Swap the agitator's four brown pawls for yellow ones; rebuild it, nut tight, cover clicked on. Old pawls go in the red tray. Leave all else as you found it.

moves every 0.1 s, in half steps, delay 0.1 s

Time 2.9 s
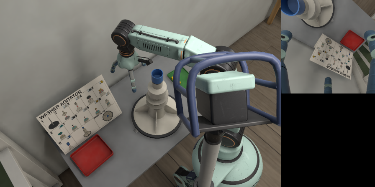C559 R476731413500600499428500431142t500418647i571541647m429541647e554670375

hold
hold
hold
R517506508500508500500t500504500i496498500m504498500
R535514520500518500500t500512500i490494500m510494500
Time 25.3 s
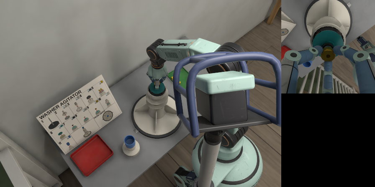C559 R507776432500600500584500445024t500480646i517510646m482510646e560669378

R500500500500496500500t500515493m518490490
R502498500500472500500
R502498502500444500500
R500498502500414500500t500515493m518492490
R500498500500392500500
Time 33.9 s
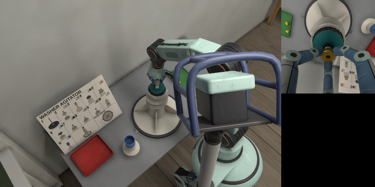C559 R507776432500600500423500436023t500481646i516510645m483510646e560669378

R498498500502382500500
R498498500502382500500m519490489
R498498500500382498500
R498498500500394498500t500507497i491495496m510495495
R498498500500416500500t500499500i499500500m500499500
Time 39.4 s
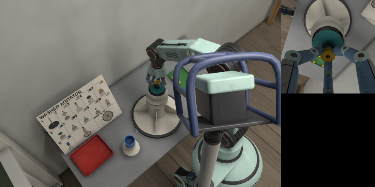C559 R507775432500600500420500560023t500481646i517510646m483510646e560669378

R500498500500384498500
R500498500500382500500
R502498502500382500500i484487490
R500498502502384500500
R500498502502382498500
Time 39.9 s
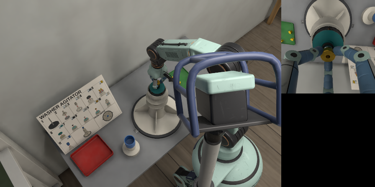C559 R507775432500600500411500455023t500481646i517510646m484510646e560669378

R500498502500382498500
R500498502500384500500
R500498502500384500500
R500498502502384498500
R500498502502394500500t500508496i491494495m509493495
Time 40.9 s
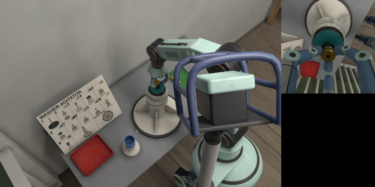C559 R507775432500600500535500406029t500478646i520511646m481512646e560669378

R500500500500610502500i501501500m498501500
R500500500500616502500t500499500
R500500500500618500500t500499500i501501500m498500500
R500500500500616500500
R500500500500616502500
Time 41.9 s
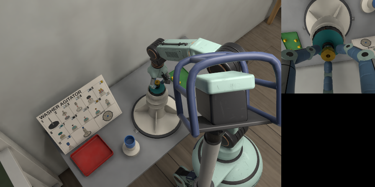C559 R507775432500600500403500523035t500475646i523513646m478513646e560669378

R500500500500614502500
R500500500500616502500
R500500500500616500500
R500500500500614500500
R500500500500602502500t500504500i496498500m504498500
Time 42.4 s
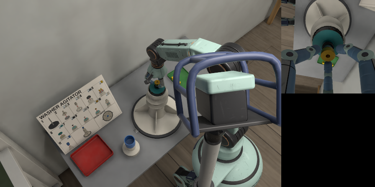C559 R507775432501600500486500599035t500475646i523513646m478513646e560669378

R500500500500584502500
R500500500500556500500t500504500i496498500m504498500
R500500500500524500500t500504500i496498500m504497500
Rt500503499i496498498m504498498
Rt500508497i489494495m511493495
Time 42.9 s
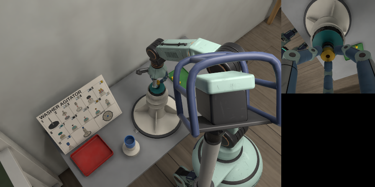C559 R507775432500600500530500595026t500479647i518511647m482511647e560669378

Rt500513494i484491491m516490491
R500500500500486500500t500513494i484490491m516490491
R500498500500458500500
R500498500500428500500
R500498500500404500500
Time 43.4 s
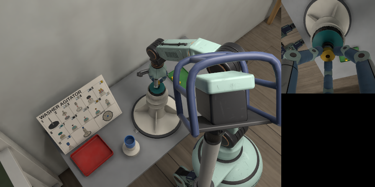C559 R507775432500600500490500599023t500480646i516510646m483510646e560669378

R500498498500390498500t500514493i484489491m518490490
R500498498500386498500i483489490m518489489
R500498500500384500500
R500498500500384500500
R500498500500384498500
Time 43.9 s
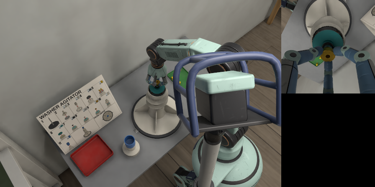C559 R507775432500600500412500548023t500480646i516510646m484510646e560669378

R500498500500382498500
R502498500500384500500
R502498500500386500500
R500498500502384498500
R500498500502384498500
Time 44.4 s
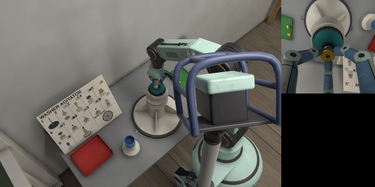C559 R507775432500600500418500443022t500480646i517510646m484510646e561669378

R500498500500384500500
R500500500500384500500
R500500500500384498500
R500500500500386498500
R500500500500396500500i484488490m516488490
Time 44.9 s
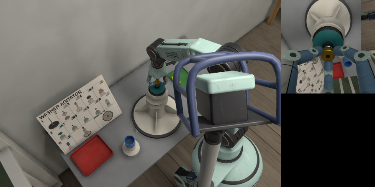C559 R507775432500600500515500401022t500480646i517510646m484510645e560669378

R500500502500418500500
R500498502500446500500
R500498500500476500500
hold
Rt500512494i486491492m513489492
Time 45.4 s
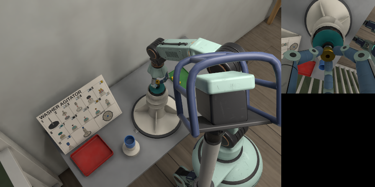C559 R507775432500600499555499416023t500480646i517509645m484510645e560669378

Rt500510496i489493495m510491495
Rm510491494
hold
R500498502
R500496502
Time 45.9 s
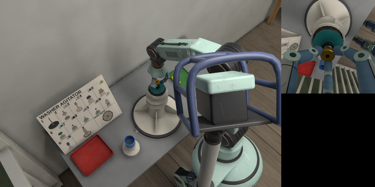C559 R507774432500600499555499416023t500480646i517510646m483510646e561669378

R500496500t500511495i488491494m512491494
R500494500t500512494i488491493m513490493
R500494500t500513494i487490492m514490492
R500492500
R500492500
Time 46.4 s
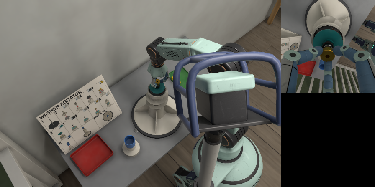C559 R507773432500600499555500416023t500480646i517509646m484510646e561668377

R500492500t500511495i490493495m510491494
R500494500
hold
R500498500t500512495i489492494m512491494
Rt500514494i487491493m514490492
Rt500515493i485490491m516489491
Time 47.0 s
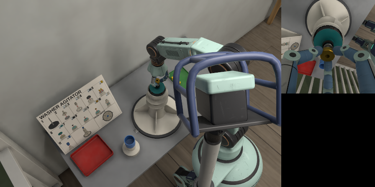C559 R507772432500600499555499416023t500480646i517509646m483509646e561668377

R494494499t500516492i484489490m516488490
R483484494i484489491
R456486484502504500500i485489491
R426506474500506500500
R405528465500506500500
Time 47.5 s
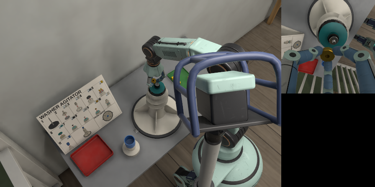C559 R495771428500600500552500415023t500480646i516509645m484509646e558669378

R397544463500508500500
R405562465500510502500
R420584470500510502500
R437600478500508502500
R450610483500508502500
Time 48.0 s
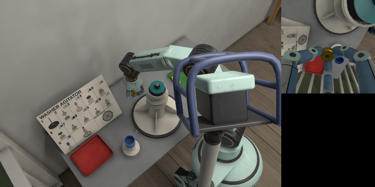C559 R474790420501600500546500411023t500480646i516509645m484509646e538679385

R458616485500510502500
R460616485500508502500
R460616487500508502500
R460616487502508502500
R462618486502508502500
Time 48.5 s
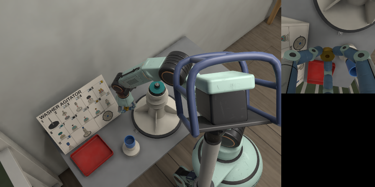C559 R462822416501600500538499408023t500480646i516509645m484509646e518696391

R462618486500508502500
R462614488500508502500
R466604488502508502500
R473588490502508502500
R483566494
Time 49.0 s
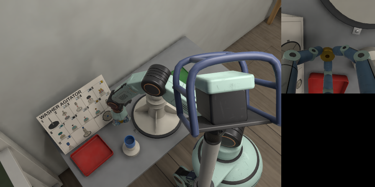C559 R453851412501600500531500405023t500480646i516509645m484509646e502719393

R492548498500502502500
R496538499
R498534500t500514493i489490493m512489492
R498534500t500512495i492492496m509491495
R500526502
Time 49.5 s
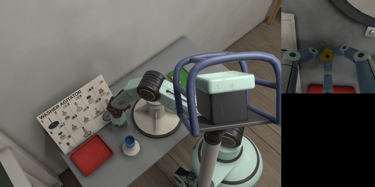C559 R451862412501600500530500405023t500479646i517509645m484509646e499728394

R500512502
R500502500i490492495
Rt500514494i488491494m512490493
hold
Rt500507497i494495497m506495497
Rt500499500i501500500m500500501
Rt500498500i502501500m498501500
Rt500496500i504502500m496502500
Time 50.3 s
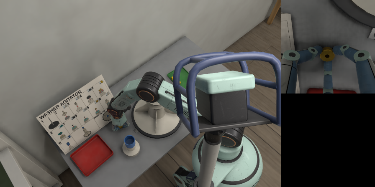C559 R451864412500600500530500405026t500477646i518509646m482510647e498729394

Rt500495500i505503500m494503500
Rt500495500i505504500m494503500
Rt500498500m496503500
hold
R500486500
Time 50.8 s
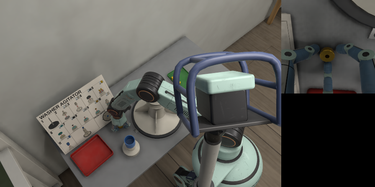C559 R451864412500600500530500405039t500472646i524513646m476514646e498729395

R500464500
R506438501500508500500t500487500i511507500m489506500
R517412506500522500500t500475500i521512500m479512500
R527394510500534500500t500476500i521512500m479512500
R534386512500542500500i514508500
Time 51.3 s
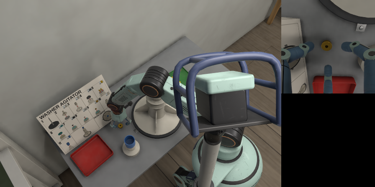C559 R455845413500600500516500401078t500452647i540523646m460523647e506713393

R536382512498548500500
R538380514498550498500
R538382514498548498500
R536382512498548498500
R536382514498548498500
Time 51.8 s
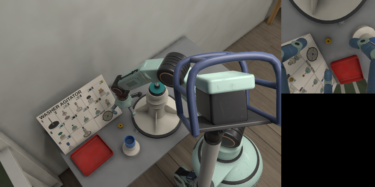C559 R465809417500600500467500406091t500446646i546527646m453527646e524690389

R538382514500548500500
R538380514500548500500
R536380512498550498500
R544386516498552498500
R556394523498554498500
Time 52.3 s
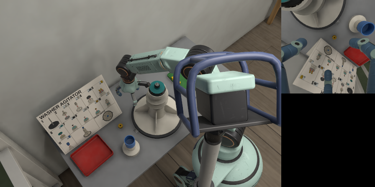C559 R475779420499600501431500428091t500446646i546527646m453527646e543675382

R576420529498556500500
R598456538498556500500
R608490540498552498500
R602508539500548498500
R578522529500534498500
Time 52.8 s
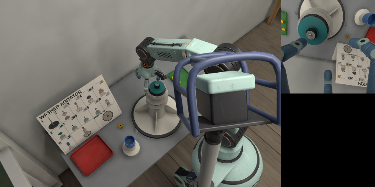C559 R503770430499600500404499473091t500446646i546527646m453527646e560668377

R546536516500518498500
R519532508500508498500
R505516503
hold
hold
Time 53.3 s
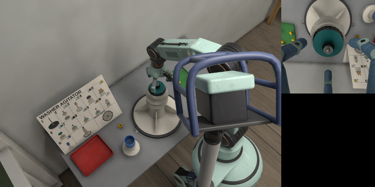C559 R507775432500600500402500478091t500446646i546527646m453527646e561669378

hold
R500520500
R500538500
R500542500
R500536498
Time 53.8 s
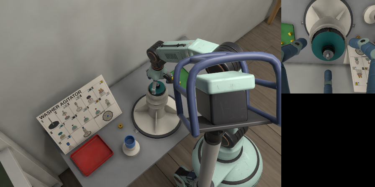C559 R507781432500600500402500478091t500446646i546527646m453527646e558670380

R500528498
R500520500t500501500i499499500m501499500
R500514500t500505500i494497500m506497500
R500508500i496498500m505498500
Rt500505500i495497500m505498500
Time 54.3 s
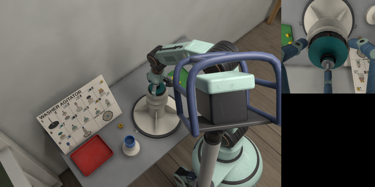C559 R507786432500600500402500478083t500450646i543525646m457525646e556671382

Rt500505500i496497500m504497500
Rt500505500i496497500m504497500
Rt500501500i499500500m500499500
Rt500503500i496498500m504497500
Rt500506499i491495499m509495499
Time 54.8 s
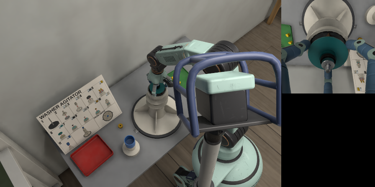C559 R507786432500600500402500478077t500453647i540523646m459523646e556671382

Rt500509499i488493498m513493498
hold
Ri490494498
Rm511494498
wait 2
R500496500
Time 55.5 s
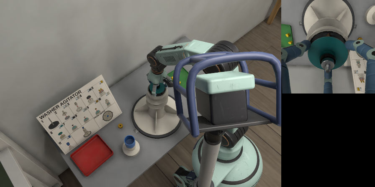C559 R507786432500600500402500478074t500455647i538522646m461523646e556671382

R500490500
R500484500
R500482500
R500478500
R500476500
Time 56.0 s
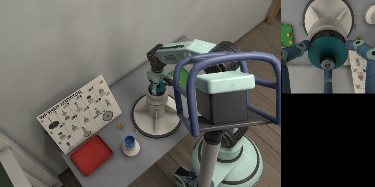C559 R507782432500600500402500478074t500455647i538522646m461523646e558670380

R500476500
R500476500
R500476500
R500476498
R496470491
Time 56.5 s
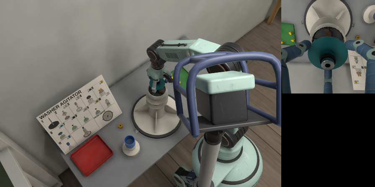C559 R507775432500600500402500478074t500455647i538522646m461523646e561669378

R486464481
R467466456
R450476430
R440502417
R439530415
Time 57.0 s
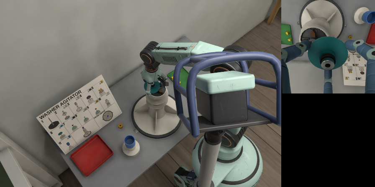C559 R497769417500600501402500478074t500455647i538522646m461523646e562667373

R444560420
R450582430
R453590432498500502500
R453590434
R453592432
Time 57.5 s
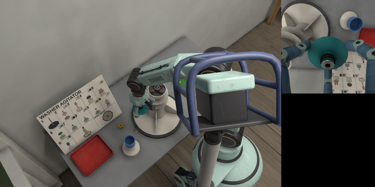C559 R482790398501600501402501478074t500455647i538522646m461523646e547672376

R453592432
R455590435
R456586437
R463578445
R471564457
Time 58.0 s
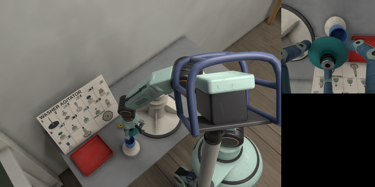C559 R470813381501600501402501478074t500455647i538522646m461523646e526683374

R481552473
R492540488
R497524495
hold
hold
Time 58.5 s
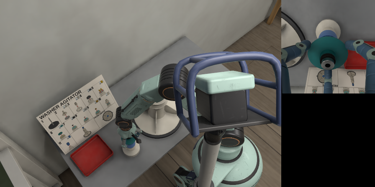C559 R468822377501600500402501478074t500455647i538522646m461523646e519689373

Ri491493498
R500502500
R500516500
R500528500
R500528500
R500524500
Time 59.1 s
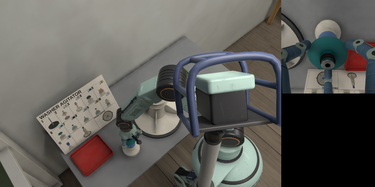C559 R468827377501600500402501478074t500454647i539521646m461523646e516691373

R500520500500500502500
R502518500
R500510500
R500504500
hold
Ri490495498
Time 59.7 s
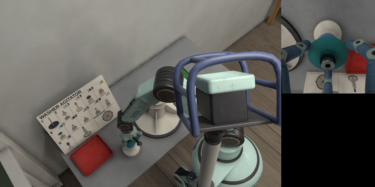C559 R468830377500600500402500478074t500455647i539522646m461523646e514693374

R500500500
hold
hold
hold
R500500500
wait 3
Rm509494499
Rt500504500i495497500m504497500
Rt500499500i501500500m500501500
Rt500497500i502501500m498501500
Rt500496500i504502500m497502500
Rt500492500i507505500m493504500
Rt500494500i506504500
Rm496502500
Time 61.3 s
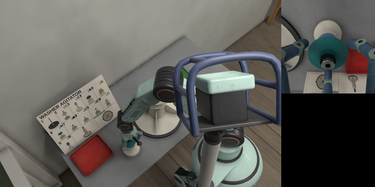C559 R468831377500600500402500478089t500447647i545526647m454526647e514693374

hold
R500488500
R500470500
R502444502
R507420508t500501500i499499500m501499500
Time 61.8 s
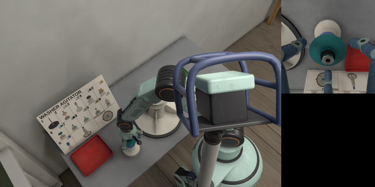C559 R468821377499600500402499478092t500446647i547527646m453527647e519689373

R516408522t500512500i489494500m511494500
R528406541
R539412556t500512500i489494500m510494500
R544418563t500512500i490494500m510494500
R547420566t500512500i490494500m510494500
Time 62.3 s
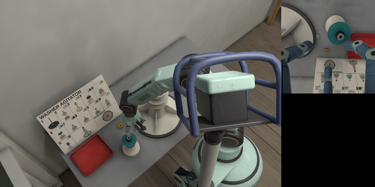C559 R476799388499600500402499478063t500461647i534520647m465520647e539676375

R547420566t500512500i490494500m511494500
R547420568t500513500i490494500m511494500
R545420567t500505500
R544422569t500504498i495497498m505497498
R546424571t500503500i495498500m504498500
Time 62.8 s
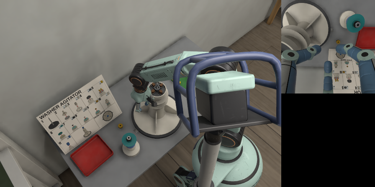C559 R489776407499600499402498478033t500475646i521512646m479512646e557669374

R546438582503500497500t500504499i497498499m503498499
R545458594t500506499i494497498m506496498
R540480599t500499500i501500500m499500500
R533500593t500501499i497499499m502499499
R523516571t500498501i503502501m498502501
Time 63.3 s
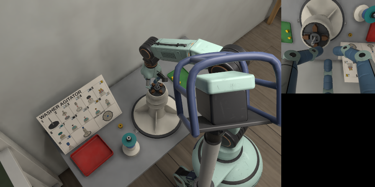C559 R501767433499600499402499478024t500479645i517510645m483510645e560668377

R513528544t500503499i498499499m503499499
R506526520t500506499i494496498m507496498
R503514507t500508497i491495496m509494496
hold
R500500500t500494502i505503503m494503503
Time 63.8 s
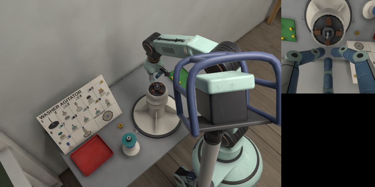C559 R503771437500600500402500478009t500486643i510506642m490505642e558670380

hold
Rm492505504
Rt500498501
R498500502
hold
